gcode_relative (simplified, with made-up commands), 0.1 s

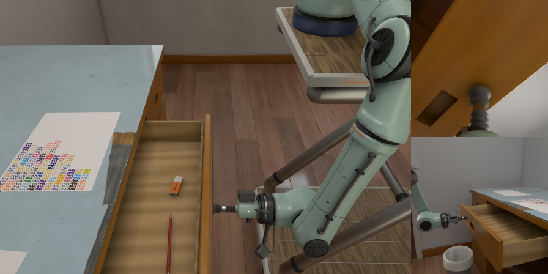R 560 363 711, 100 0 0, 0 82 57, 40. Camera 561 835 1280, 2 -79 -61, -100 -2 -1

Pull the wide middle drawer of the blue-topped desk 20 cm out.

G91 G1 X-6.2 Y0.2 Z0.4
